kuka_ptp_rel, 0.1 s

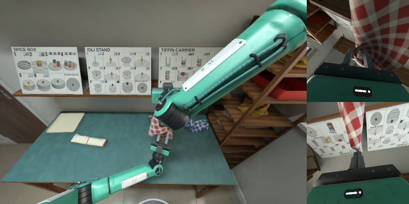R joints 140 9 -129 135 42 -83 139, 536 -52 1357, 97 -1 -25, 1 100 -1, 2. L joints 19 12 -73 83 -121 -68 130, 502 -67 1054, 72 -27 64, 34 94 0, 36. Torso joints 830. Base. Head 0 42. Camera 139 0 1627, 74 0 -67, 0 -100 0

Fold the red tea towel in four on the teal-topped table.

R: GRIP(0.1)
L: PTP_REL {A1 0.21, A2 -0.11, A3 0.11, A4 -0.04, A5 0.15, A6 0.21, A7 -0.02}
